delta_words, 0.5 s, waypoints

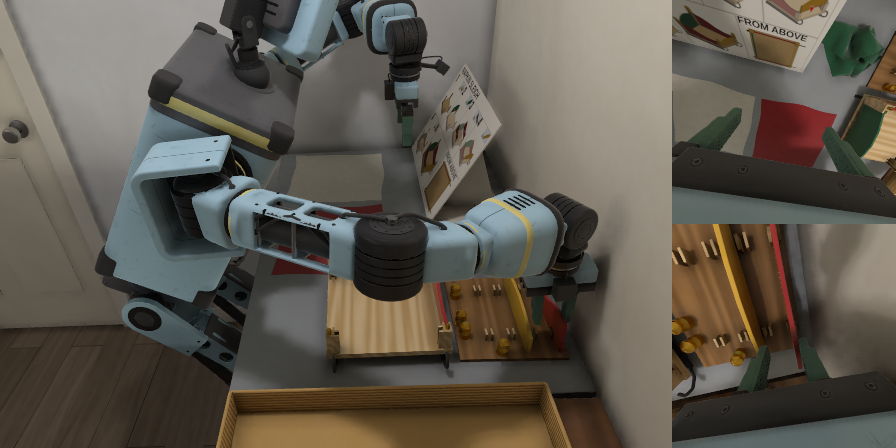R 335 689 650, 7 100 0, 100 -7 -1, 39. L 121 516 1091, -1 100 1, -1 1 -100, 110. Base. Camera 1527, -4 58 81, 100 7 0

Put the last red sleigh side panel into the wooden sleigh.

R left 14 tipaway 0 close 1 L right 0
